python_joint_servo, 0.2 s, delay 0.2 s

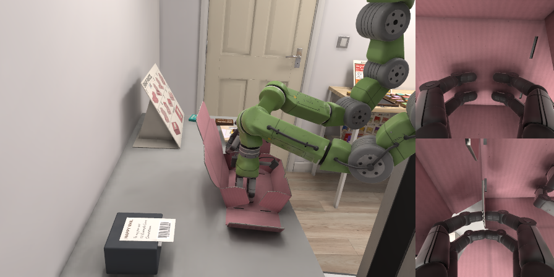R joints -15 -23 42 89 142 97 77, 512 -115 69, 48 -2 -88, 3 100 0, 0, tips 18 -7 131, 18 6 131, -18 6 130, -18 -6 130. L joints -22 6 15 82 135 128 65, 468 39 0, 1 -1 -100, 3 100 -1, 24, tips 19 20 130, 18 -21 130, -18 -20 131, -18 20 130. Torso joints 743. Base. Camera 563 852 543, 3 -92 -40, -100 -6 6
right.servo_j([-0.270, -0.398, 0.736, 1.552, 2.481, 1.699, 1.338])
right.gripper.move(0.000)
right.move_thumb(0.018, -0.007, 0.131)
right.move_index(0.018, 0.006, 0.131)
right.move_middle(-0.018, 0.006, 0.130)
right.move_ring(-0.018, -0.006, 0.130)
left.servo_j([-0.383, 0.102, 0.269, 1.424, 2.352, 2.232, 1.130])
left.gripper.move(0.024)
left.move_thumb(0.019, 0.020, 0.130)
left.move_index(0.018, -0.021, 0.130)
left.move_middle(-0.018, -0.020, 0.131)
left.move_ring(-0.018, 0.020, 0.130)
torso.move(0.743)
base.move(0.000, 0.000, 0.000)

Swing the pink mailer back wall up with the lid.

right.servo_j([-0.295, -0.477, 0.699, 1.624, 2.497, 1.619, 1.404])
right.move_thumb(0.018, 0.007, 0.120)
right.move_index(0.018, -0.017, 0.113)
right.move_middle(-0.018, -0.017, 0.113)
right.move_ring(-0.018, 0.017, 0.113)
left.servo_j([-0.385, 0.106, 0.242, 1.407, 2.376, 2.183, 1.164])
left.gripper.move(0.041)
left.move_thumb(0.018, 0.022, 0.132)
left.move_index(0.018, -0.034, 0.138)
left.move_middle(-0.018, -0.022, 0.132)
left.move_ring(-0.018, 0.025, 0.134)
torso.move(0.742)
